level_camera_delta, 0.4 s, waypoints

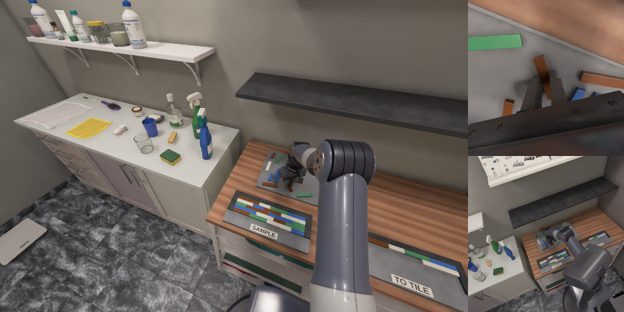R 268 693 530, 0 100 0, -97 0 -26, 15. Base. Camera 1535, 0 69 73, 100 0 0

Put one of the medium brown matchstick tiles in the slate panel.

R520477481500494500485 B500500500
